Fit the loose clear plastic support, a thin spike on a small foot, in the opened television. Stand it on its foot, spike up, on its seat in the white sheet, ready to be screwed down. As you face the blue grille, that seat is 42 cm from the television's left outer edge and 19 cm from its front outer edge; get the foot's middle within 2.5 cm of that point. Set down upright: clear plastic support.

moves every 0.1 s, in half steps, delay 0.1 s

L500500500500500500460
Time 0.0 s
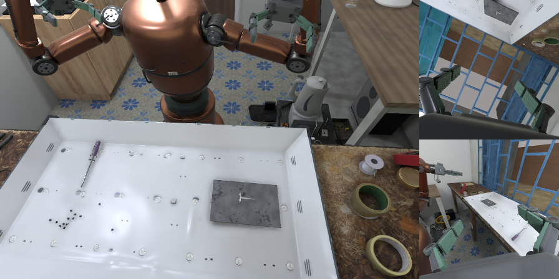C553 R393583434570524433441468426138e303642474 L544582386485520403598516488138e590646465

L498500492500500500460
L497504480500502500460
L496508458504506498460
L493516436510514496460
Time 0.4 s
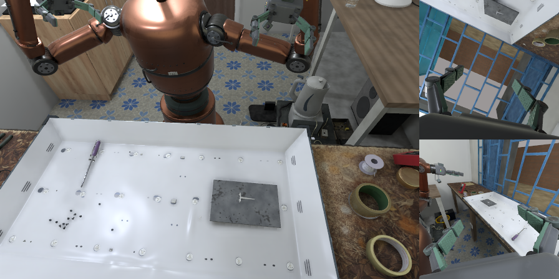C553 R393583433570524433441468426138e303642474 L543582384485520403598516488123e590646465

L490524415516524493460
L488530405520534489460
L488538401523540487460
L488544399521544487460
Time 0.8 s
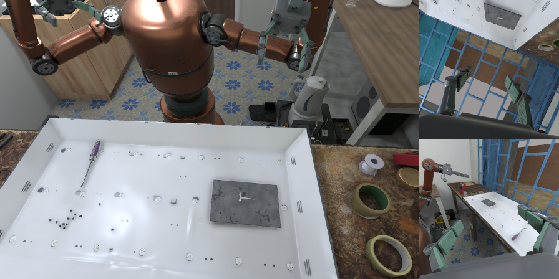C553 R393583433570524433441468426138e303643474 L542586371474530408596514477087e590642463

L488552397519546485460
L486558395515546485460
L488568395513546485460
L488576397511548486460
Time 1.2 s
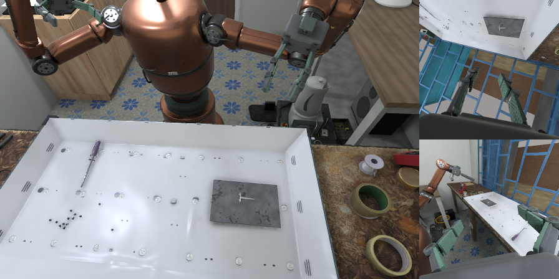C553 R393583433570524433441468426138e303643474 L540594355455542421589510455050e589635458

L488586399509548486500e469480433
L486594403505550486500e457496418
L486604407502550488500
L482612411500550488500
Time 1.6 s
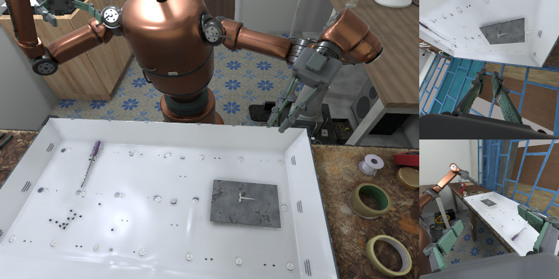C553 R393583433570524433441468426138e303642474 L538610337438551440572506430015e583631444

L481618417498550490500
L477624423498550490500
L473628431496550490500
L469632439496550490500
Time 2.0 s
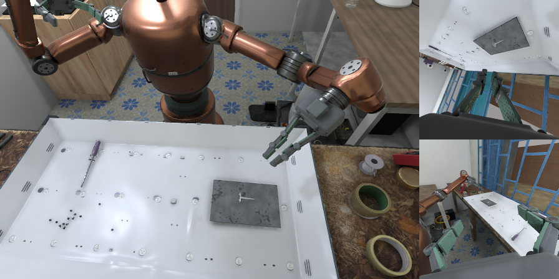C553 R393583433570525433441468426138e303642474 L536627326427554457553504415015e574634431

L464626452496542492500
L463616466498532494500
L465594479498518494500
L473572487
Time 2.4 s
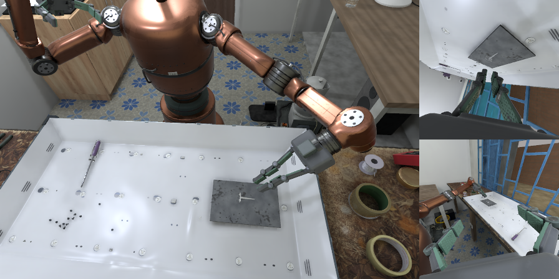C553 R393583433570525433441468426138e303642474 L529648318421556475531501405015e557634415

L480546493
hold
hold
hold
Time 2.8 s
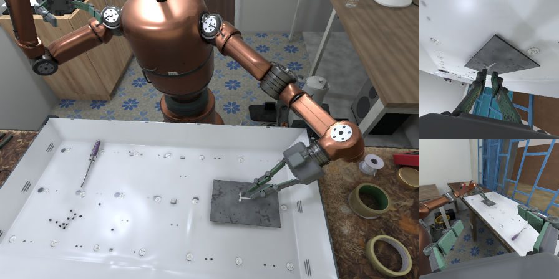C553 R393583433570524433441468426138e303642474 L527654317422557475530500405015e556637415

hold
L500500500
L498504498
L496508496
L494512496
L494512496
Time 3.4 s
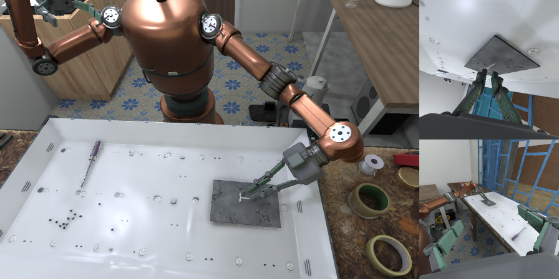C553 R393583433570524433441468426138e303643474 L527654317422557475530500405015e556637415

L494512498
L494512498
L494512500
L494510500
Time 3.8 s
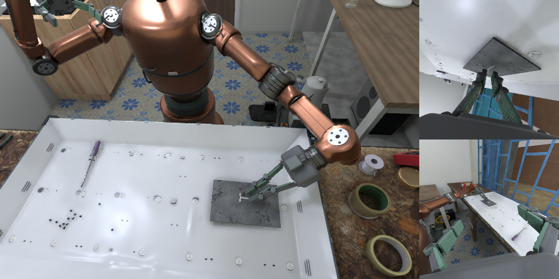C553 R393583433570524433441468426138e303643474 L526657316422557475530500405015e555638414

L494508500
L494508500
L494508500
L494508502
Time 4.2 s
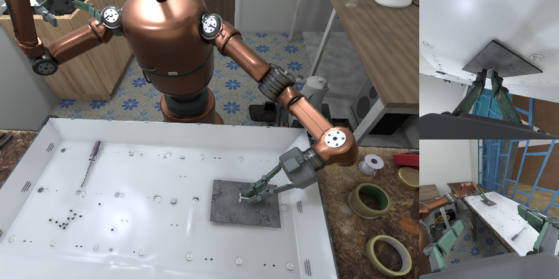C553 R393583433570524433441468426138e303643474 L525658316422557475530500405015e555639415

L494508502
L494510500
L500500500
L502500500
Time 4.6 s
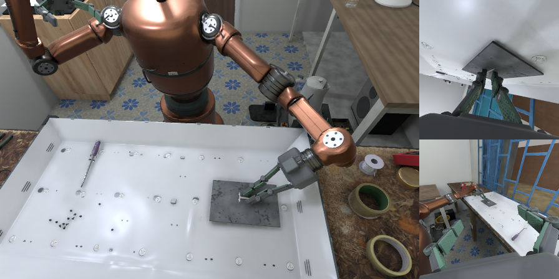C553 R393583434570524433441468426138e303643474 L524659316422557475530500405015e556640415

hold
hold
hold
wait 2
L502500500500500500492
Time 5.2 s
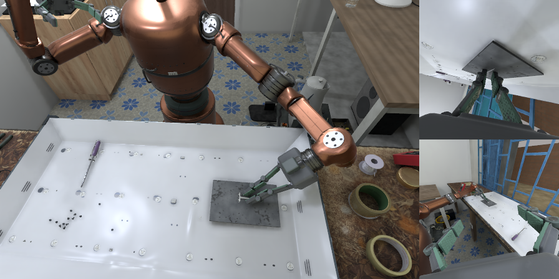C553 R393583433570524433441468426138e303643474 L524659316422557475530500405015e555640415

L502498500500500500492
L500498500500500500486
L500498500
hold
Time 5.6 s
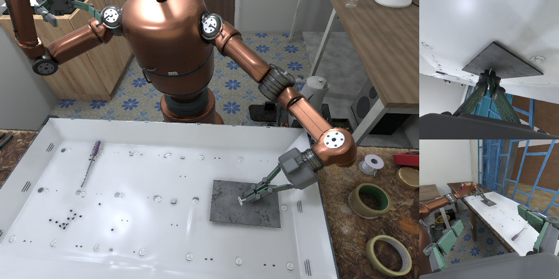C553 R393583433570524433441468426138e303643474 L524659316422557475530500405002e555640415

hold
hold
L500494500
L500488502
L500478502
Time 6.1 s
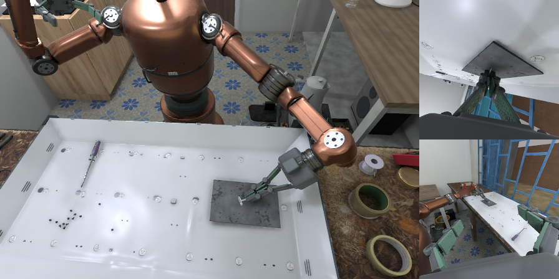C553 R393583433570524433441468426138e303643474 L524658316422557475530500405002e555639415

L500472502
L500470500
L500476500
L500484500
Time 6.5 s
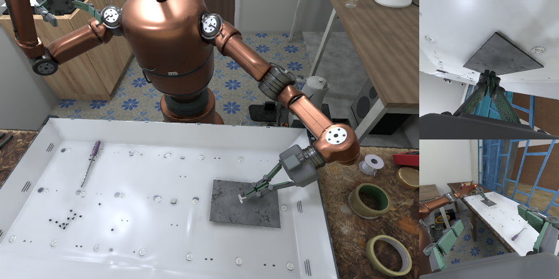C553 R393583433570524433441468426138e303643474 L524654316422557475530500405002e555637414

hold
hold
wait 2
L494496504496500500500
L488492507492502498500
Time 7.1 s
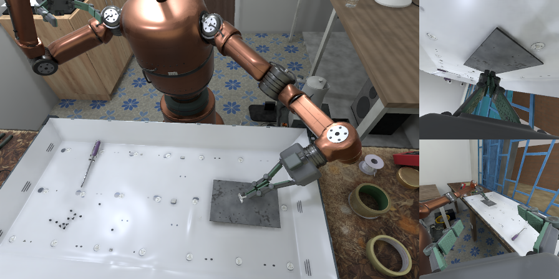C553 R393583433570524433441468426138e303643474 L524653316422557475530500405002e555637414

L482490509484504493500
L479488513476506489500
L475488513467508485500
L473490515461512482500
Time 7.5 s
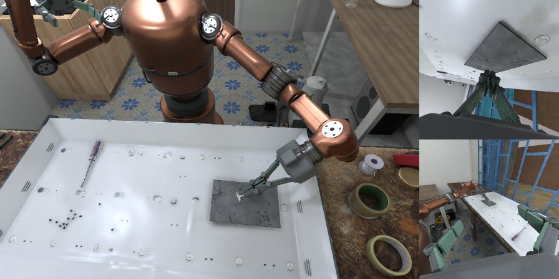C553 R393583433570524433441468426138e303643474 L522652317423558472528490405002e560641418

L471490515457514478500
L469490515457514476500
L467490517457514474500
L465490519457514472500
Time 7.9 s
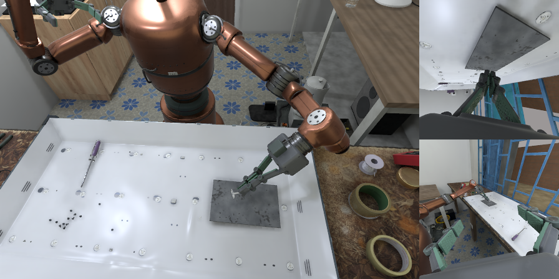C553 R393583433570524433441468426138e303643474 L517651319429560463519466408002e566644425

L465492519459516472500
L463492518459516470500
L461492518461516470500
L459492520461516468500
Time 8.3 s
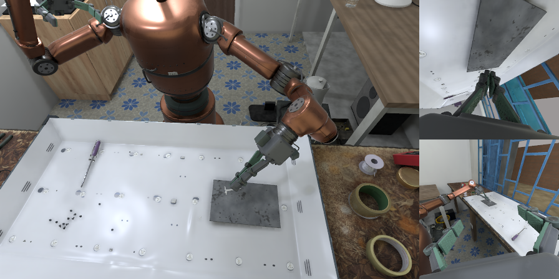C553 R393583433570524433441468426138e303643474 L512649322435561455505444417002e570645430

L459494522463516466500
L457494522465518465500e513496515
L457496522468518463500
L455494522468518463500
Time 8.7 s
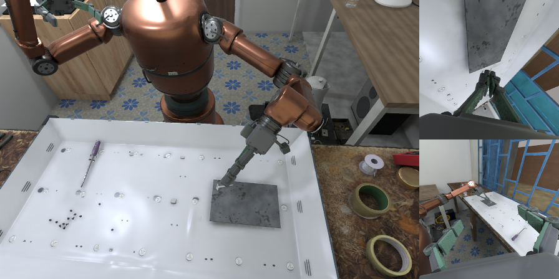C553 R393583433570524433441468426138e303643474 L506649325441562449489431429002e572645432

L455496522468518463500
L455496524470518461500
L455498524472518461500
L457496522474518459500
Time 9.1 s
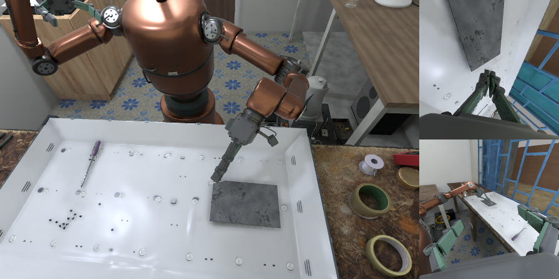C553 R393583433570524433441468426138e303642474 L498648328450565442465424445002e574641433

L455498522474518459500
L457498522476518457500
L457500522478520457500
L459500522480520457500
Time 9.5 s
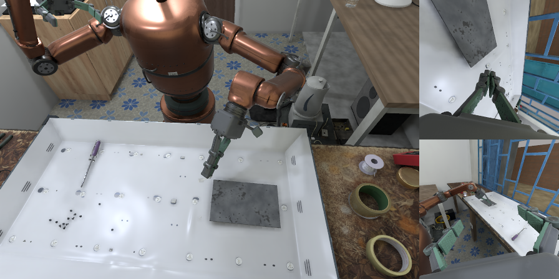C553 R393583433570524433441468426138e303642474 L492648331458566437446427459002e574637432

L459500522480520455500
L459502522482520455500
L459502520484522455500
L461502520486522455500
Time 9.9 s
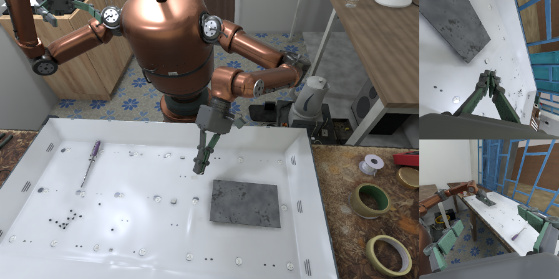C553 R393583433570524433441468426138e303642474 L485648335469568433423441475002e570632427

L463504518488522453500
L465504519488522453500
L467506519490522454500
L471506517492522454500
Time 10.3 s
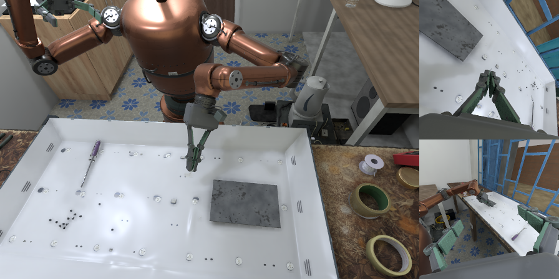C553 R393583433570524433441468426138e303642474 L479649337477570432410458487002e567630423

L473508515494522454500
L475508513496522454500
L478510511496520458500
L480512511498518462500
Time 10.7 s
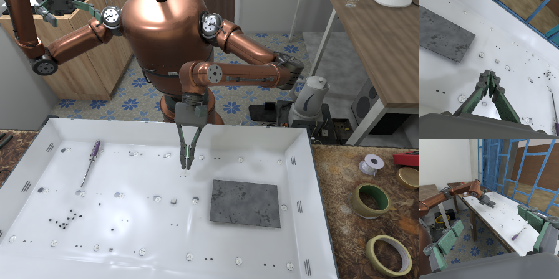C553 R393583433570524433441468426138e303642474 L475650340488572431401485501002e559627416

L484516511499512472500
L488518509501508482500
L492516506
L496514504
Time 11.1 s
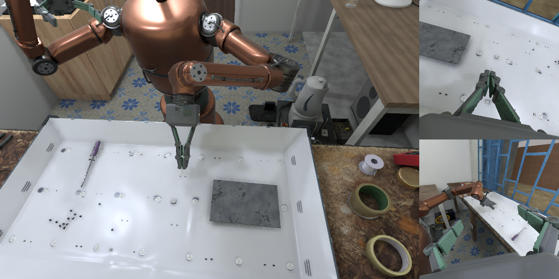C553 R393583433570524433441468426138e303642474 L472653341494573431400500508002e556627413

hold
L500506500
L500504500
hold
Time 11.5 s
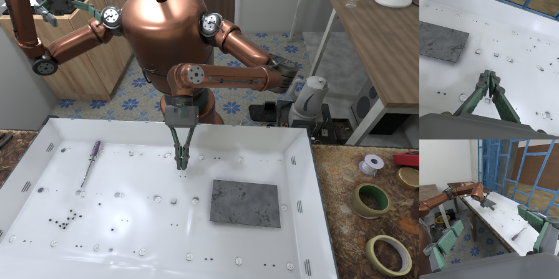C553 R393583433570524433441468426138e303642474 L471654342494573432400501509002e555627413

hold
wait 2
L500502500
L500506500
L498510498
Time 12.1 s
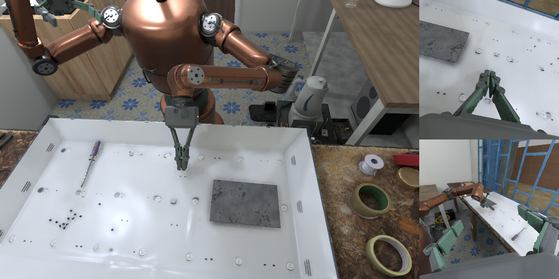C553 R393583433570524433441468426138e303642474 L471655342494573432400501509002e555627413

L498512498
L498510498e498514500
L500510500
L500508500
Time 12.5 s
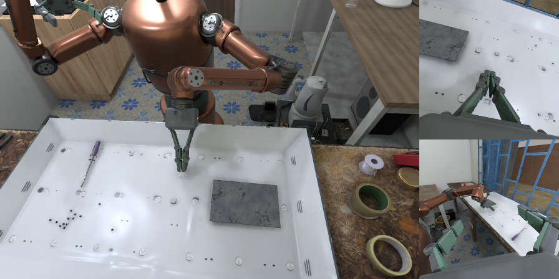C553 R393583433570524433441468426138e303642474 L471657341494573432400501509002e555629413

L500508500
L500508500
L500508500
L500500500
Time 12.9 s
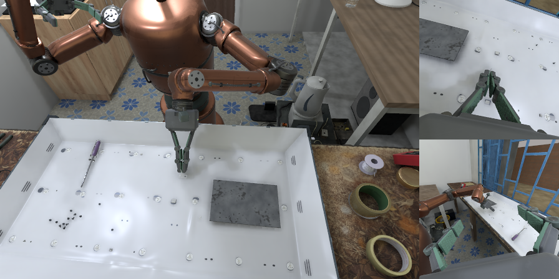C553 R393583433570524433441468426138e303643474 L471658341494573431400501509002e555630413

hold
hold
hold
hold
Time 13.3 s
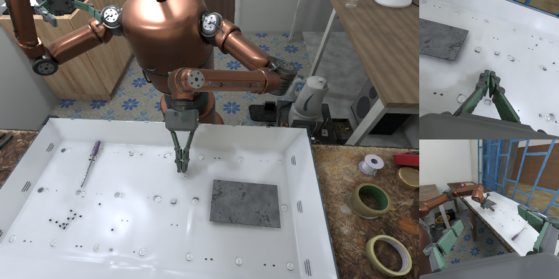C553 R393583433570524433441468426138e303643474 L471658341494573432400501509002e555630413

hold
L500500502500500500510
L500500502500500500508
hold
hold
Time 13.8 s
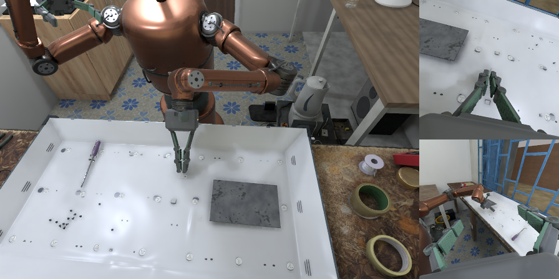C553 R393583433570524433441468426138e303643474 L471658341494573432400501509013e555630413

L502498500500500500540
L502494504500500500540
L502486510500500500540
L501470520500500500540
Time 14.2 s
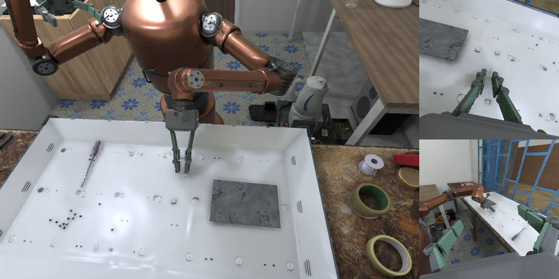C553 R393583433570524433441468426138e303643474 L471657341494573432400501509024e555629413

L503452530500500500540
L503428536500500500540
L502404538500500500533
L503394532
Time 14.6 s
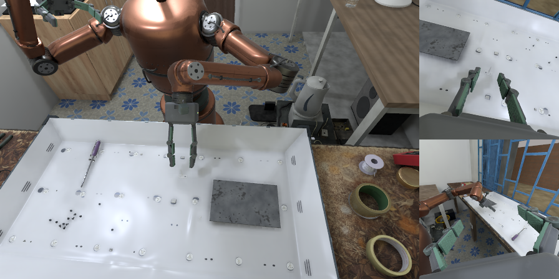C553 R393583433570524433441468426138e303643474 L471652345494573432400501509055e556627414

L503398524
L501416514
L502438508
L500460504
